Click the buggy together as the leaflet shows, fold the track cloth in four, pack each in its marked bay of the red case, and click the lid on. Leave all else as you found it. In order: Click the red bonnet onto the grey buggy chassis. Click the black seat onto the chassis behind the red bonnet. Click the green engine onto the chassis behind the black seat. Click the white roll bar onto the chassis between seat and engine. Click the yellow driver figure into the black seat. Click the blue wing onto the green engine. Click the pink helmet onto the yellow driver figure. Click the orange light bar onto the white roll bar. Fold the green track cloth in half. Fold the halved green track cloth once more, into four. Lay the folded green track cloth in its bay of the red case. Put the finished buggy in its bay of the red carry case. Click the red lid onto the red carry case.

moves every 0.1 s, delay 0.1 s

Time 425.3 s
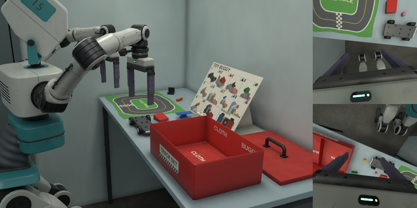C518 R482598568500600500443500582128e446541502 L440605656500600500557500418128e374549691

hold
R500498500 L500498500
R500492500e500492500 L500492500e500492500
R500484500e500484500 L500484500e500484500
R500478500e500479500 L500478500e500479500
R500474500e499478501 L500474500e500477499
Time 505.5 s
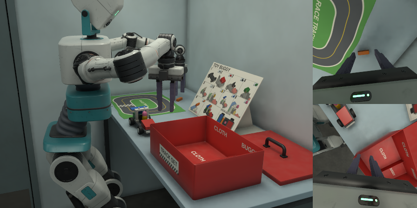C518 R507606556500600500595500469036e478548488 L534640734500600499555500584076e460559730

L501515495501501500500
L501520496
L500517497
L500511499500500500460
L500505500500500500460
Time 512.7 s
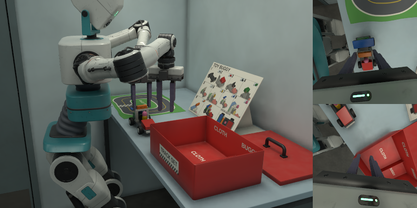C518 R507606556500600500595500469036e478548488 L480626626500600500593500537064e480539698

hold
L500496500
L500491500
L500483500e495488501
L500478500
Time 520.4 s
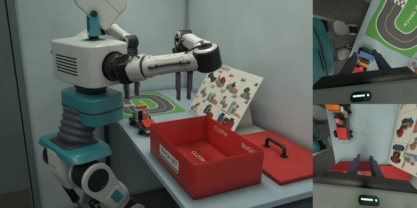C518 R528606594500600500597500524036e540548521 L468616639499600500558500581064e427534700

hold
R498500504500500500534 L499500507500501500506
R496500509 L499500516
R492500517 L498500529501502501500
R489500523500499500500 L497500540501504501500
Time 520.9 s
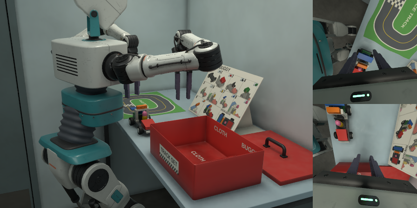C518 R526606599500600500597500524049e542546525 L468616646499600501560500580070e422535703

R485500530 L496500548502506501500
R482500536500499500500 L496501553502507501500
R482500538500498500500e503487544 L495500554502507502500
R482500538e500488543 L495500554503508502500
R482500538501498500500e498490542 L496500554504509502500
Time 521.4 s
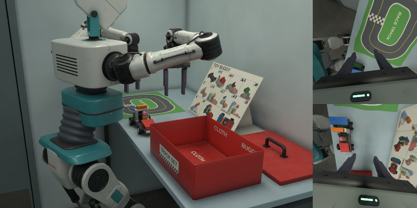C518 R517606618500600499596500527070e544540548 L466616674497600504570500571070e405540712

R482500538 L496500554503509502500
R482500538501498500500 L496500555503509502500
R482500538 L496500554504510502500e483503503
R482500538501498500500 L496499554504510502500e485502502
R482500537 L496499554503510502500e488504502
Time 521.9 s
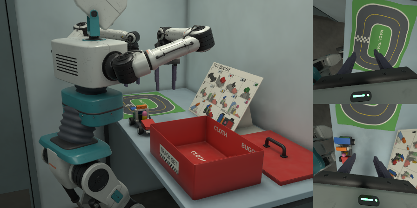C518 R508606639500600500595500530070e540537571 L464616705494599510582499558070e395543714

R482500538500498500500 L496500554503510502500e492503501
R482501538 L496500555504509502500
R482505537501499500500 L496500554504509501500
R483511536501499500500 L496500554503508501500
R485519532501499500500 L496500554503508501500
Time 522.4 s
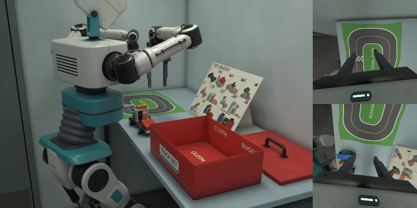C518 R498608660500600499595500532070e531539593 L462616735493599516590499543070e392546715

R487526527501499500500 L497501553503507502500
R491533520 L497506552503506502500
R495537514 L497514548502505501500
R497535507 L498526536501503500500
R498529503 L500534522
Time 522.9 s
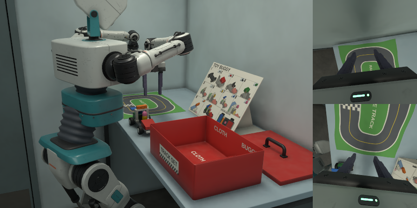C518 R493626670500600499594500533070e526548603 L460622761493598518594501534070e398551715

R500520501 L501530510
R500512500 L501520502
R500505499 L501509499
R500502499
L500500500
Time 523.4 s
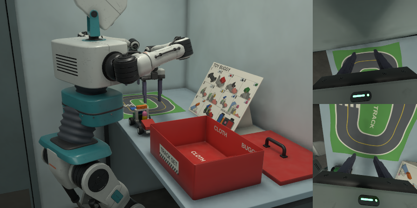C518 R493632670500600500594500533070e526551603 L461632763493598519594500533070e399555716

hold
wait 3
R500505500 L501505500
R501513500e499503502 L501513499501501500500
R502523501 L502524498
R502530502 L502531498
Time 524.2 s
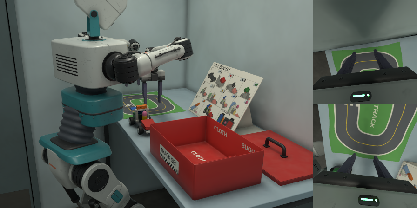C518 R494636670500600500594500533070e526553604 L461636763493598520594500533070e400558716

R501529501 L503529498
R501523501 L502523499
R500516501 L501516499
R500510500 L500510500
R500505500 L500504500
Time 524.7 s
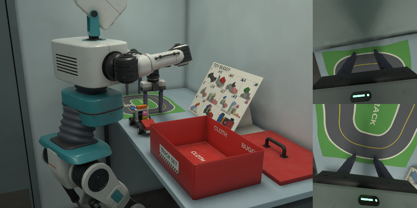C518 R494649670500600500594500533070e525560605 L462649762493598520595500533070e402563716

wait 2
R500503500500500500490 L500503500500500500490
R500504500500500500490 L500503500500500500490
R500504500500500500490 L500504500500500500490
hold
L500504500500500500490
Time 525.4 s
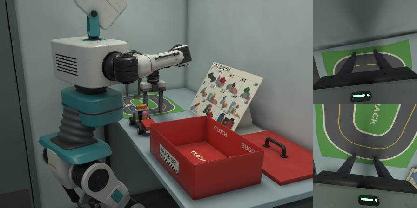C518 R494649670500600500594500533064e525560606 L462649762493598520595500533060e402563716

R501504500500500500490 L500504500500500500490
R501504500500500500490 L500504500500500499490
R501504500500500500490
R501504500500500500490 L501504501499500500490
R501504500500500500490 L501504501499500500490
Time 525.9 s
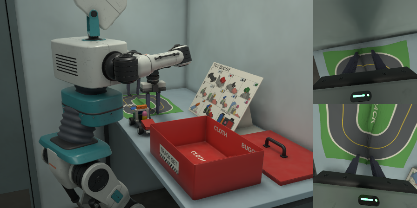C518 R494649670500600500594500533041e525560605 L462649762493598520595500533042e402563716

R501504500500500500490 L500504500500500500490
R500504499500500500490 L500503500500500500490
R500504499500500500490 L500504501500500500490
R501504499500500500490 L500504501500500500490
R501504499500500500490 L499504500500500500490
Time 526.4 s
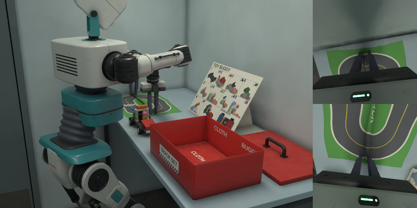C518 R494649670500600500594500533012e525560605 L462649762493598520595500533021e402563716

R501504500499500500494 L499504500500500500490
R501504500499500500494 L500504501500500500494
L500504501500500500495
hold
R501503499 L499503501
R501499499 L499499501e499496501
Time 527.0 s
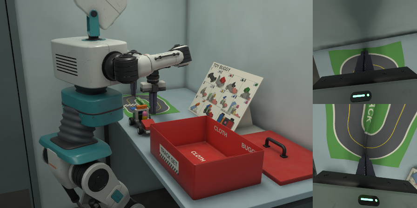C518 R494649670500600500594500533003e525560605 L462649762493598520595500533004e402563716

R501493500 L499493501e500493500
R500482500 L500482500
R500472499 L500472499
R500464500 L500463500
R501459500500499500500 L499459500
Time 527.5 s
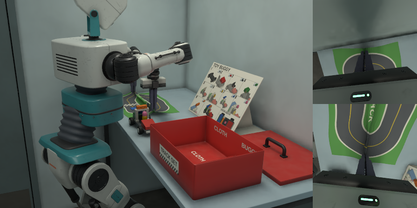C518 R494640670500600500594500533003e526554604 L462640762493598520594500533003e400557716

R501456500 L499457500500499500500
R500456500 L499456500
R500456500 L499456499
R501458497 L499458496
R503464486500499500500 L501464485500499501500
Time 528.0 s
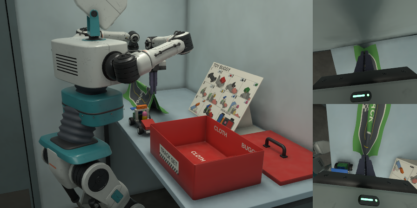C518 R495616670500600500594500534003e526542601 L461616762494598520594499533003e398547715

R504472473 L502472473
R505485464 L503485463e491488498
R505496459 L503496458499499500500e491491498
R506501457499499500500e518494466 L504501456
R506502456 L504501456
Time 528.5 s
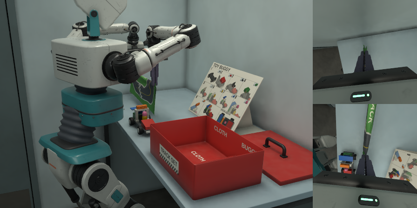C518 R497606653500600501594500535003e535536585 L462606744493598520594499535003e393542714

R505502456 L504501455
R505502456 L504502455499499500500
R505501456499499500500 L504502456
R506503459 L505503459
R510510469 L509510468
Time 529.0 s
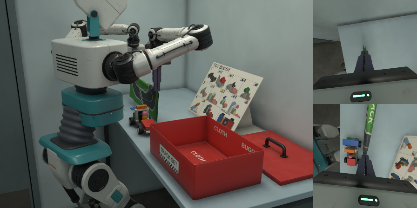C518 R499607629500600501593500536003e542537564 L464606720493598520593499536003e395540713

R514518482 L514518481
R519524496 L518525496
R522527506 L521527506
R524528510e503511500 L524528510500500500500
R525528510e503512500 L526528511
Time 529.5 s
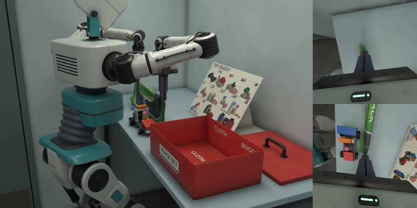C518 R509618624500600500593500536003e545544558 L473618715492598520593500536003e406545713

R526527511e503515502 L526528511
R526527511e503514501 L526527511
R526527511 L526527511
R527527511 L527527511
R527527511 L527527511
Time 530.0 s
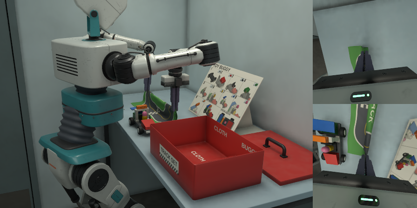C518 R523634629500600500593501536003e547552560 L488633720492598519593501536003e421554709

R526526510 L526527510
R523523510 L523524509
R519519508 L519519508
R513514505 L513513506
R508508503 L508508504
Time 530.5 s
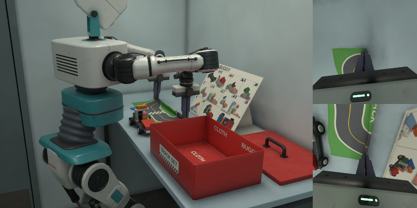C518 R536646634500600500593501536003e547559563 L500646725492598519593500536003e433563702

R504503502 L504504502
hold
hold
hold
R500499500500500500537 L500499500500500500536
L500498500
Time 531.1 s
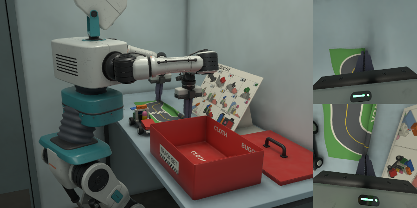C518 R537647635500600500593500537003e547559563 L502647726493598520593500536004e434563702

R500498500 L500498500
R501498500 L501498500
R505498503 L505498502
R511498505 L511498505
R519496508 L519496508
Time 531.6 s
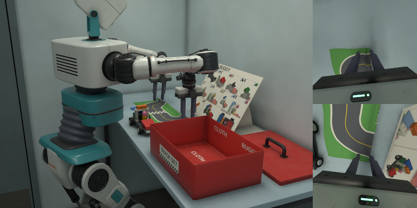C518 R539646635500600500593500537040e547559563 L503646726493598520593500536040e437564700

R524490510 L524490509
R517474508 L518475505
R507462507500501499530 L508463500501501500530
R498468510500507499500 L498467491501506500500
R493482514500514500500e496489513 L492482481500513500500
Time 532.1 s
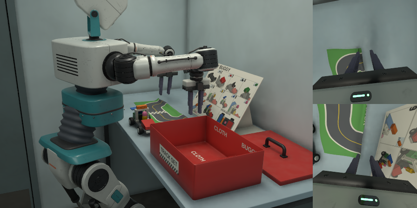C518 R547634640500600500594500535040e546554566 L512634728493598520594500534040e443559694

R492490516499518500500e495492516 L489490477499517500500
R491494517499523500500e494495519 L487494473499522500500
R489498517500529500500e494498519 L486497471499528500500
R490500517500531500500e494498518 L487499471499531501500e475490514
R491500517500532500500 L488500472499532501500e479491511
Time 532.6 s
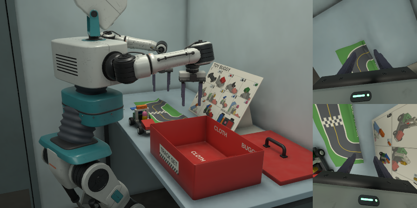C518 R542630649500600499600500491070e543552576 L505630714502598521600500492070e428552705

R491500516500532500500 L488501473498532501500
R491500515499531500500 L488501474498531501500
R490500515499531501500 L489500474499531501500
R490500516500532501500 L488500472499531501500
R489500517500532500500 L487499469499531501500
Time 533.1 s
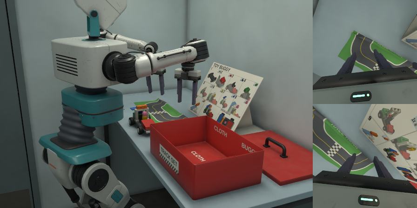C518 R537630658498600498577501436070e539551585 L498630699512598516577501436070e418550710

R487500519500531500500 L487499467499530501500
R482500523500527500500 L487500462499527501500
R478500526499522500500 L489501456499522501500
R474499528500512500500 L493500456499512501500
R473499527 L497500460499504500500e515494493
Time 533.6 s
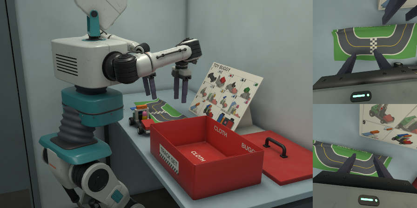C518 R527630670497600498537500407070e531552598 L491630678516598507538501407070e417550710

R479500520 L500500470
R486500512500500500500 L501500482
R494500506 L501499492
hold
hold
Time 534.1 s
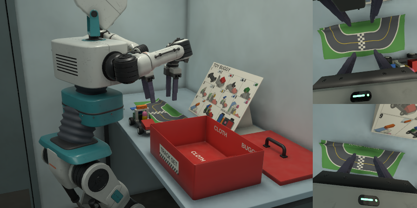C518 R519630678497600499536500407070e525553604 L491629667516598507537500407070e421548708

hold
R501506500 L500507501
R501514501 L500515501
R502526502 L499526502
R502534503500501500500 L498534502500501501500
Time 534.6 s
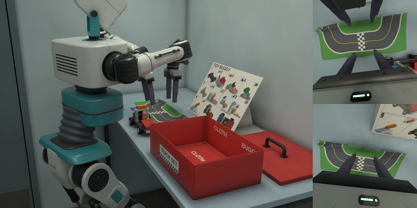C518 R520636678497600499536500407070e525556605 L491636667516598507537500407070e422552708

R502533503 L498533502
R502527502 L499527502
R502518501 L499518501
R501511501 L499511500
R500505500 L500505500
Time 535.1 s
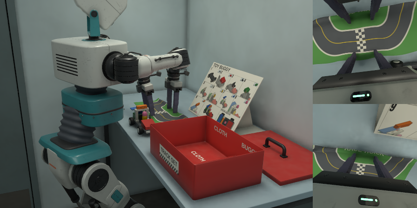C518 R521649679497600499535500406070e523564607 L490649668516599506536500407070e423559708

hold
R500502500
hold
R500502500500500500490 L500502500500501500490
R500502500500500500490 L500502500500501500490
R500503500500500500490 L500503500500500500490
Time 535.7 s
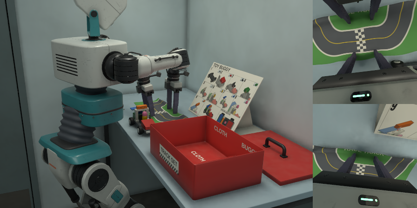C518 R520649679497600499535500406066e523564607 L490649668516598506535500406060e423559708

R500503500500500500490 L500503500500499500490
R500503500500500500490 L499503500500500500490
R500503500500500501490 L499503500500500501490
R500503499500500501490 L499503501499500501490
R500503499500500500490 L500503501499500500490
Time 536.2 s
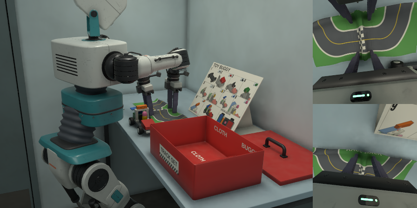C518 R521649679497600499535501406050e524564607 L490649668516599506535500406040e423559708

R500503500499500500490 L500503501500500500490
R500503500499500501490 L499503500500500500490
R500503500500500501490 L499503500500500501490
R500503499500500500490 L499503500500500501490
R500503499500500500490 L499503500500500500490
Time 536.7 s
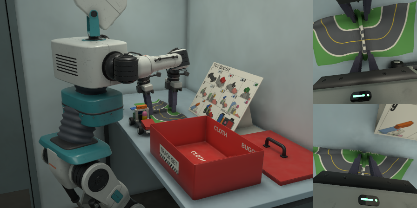C518 R521649679497600499535500406031e523564607 L490649668516599506535500406013e423559708

R500503500500500500490 L499503500500500500493
R500503500500500500490 L499503501500500501494
R500503500500500501490
R500503500500500501494
R500503500499500500494
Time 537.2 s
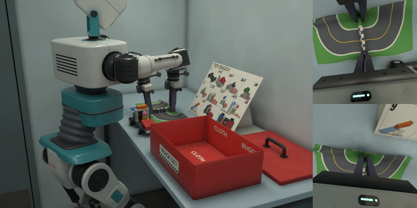C518 R520649680497600500535501406004e524564607 L490649668516599506535500406005e423559708

hold
hold
R500502499 L499502500
R500499500501500501490 L499499501
R500493501 L499493501501500501500
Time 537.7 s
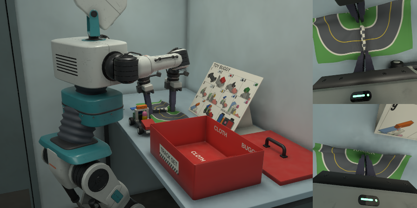C518 R520649679497600499536501407004e524564607 L490648668516599506535500406005e423559708

R500482502502500501500 L499483502503500501500
R499472503504500501500 L498472502504500501500
R499462504506500502500 L498463503506500502500
R499456505508500503500 L498457505508500504500e507469491
R498453506510501504500e513475482 L498453507510500505500e509467488
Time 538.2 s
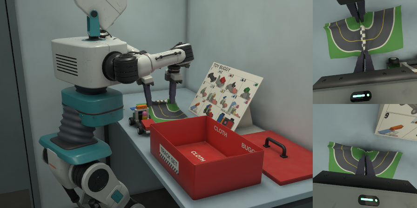C518 R520632681494599509536510407004e529555601 L489632670513598516535510407005e424548706

R497453509510500505500 L497453508511500505500e507467487
R495455513510500505500 L494456512510500504500
R493459518510500504500 L493459517510500504500
R492462522510500504500 L491462522510500504500
R491465525509500504500 L490465525509499504500
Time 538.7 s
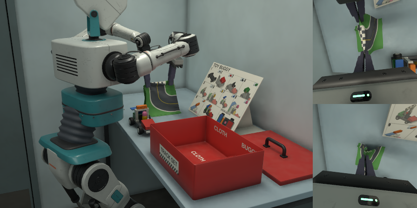C518 R517608690486595528534531411004e531546596 L486608678506594534533531411005e424533701

R491469525507500503500 L490468525507499503500
R493475520505500501500 L492475519505500502500
R500493501 L500494501502500501500
R508513482499501500500 L508514482499500500500
R513523471497500499500 L512522471497500499500
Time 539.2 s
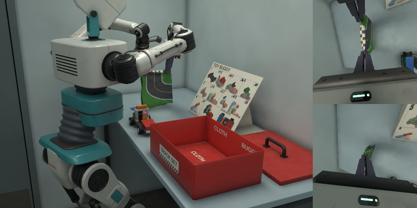C518 R515601693484593534533537413004e530544596 L485601682503592540533537413005e423529700

R512522470496500499500 L512522470496500499500
R511521470495500498500 L511521470495500498500
R512523470495500498500 L511522470495500498500e518508491
R512524470495500498500 L512524470494500498500
R512524469494500498500 L512524470494500498500
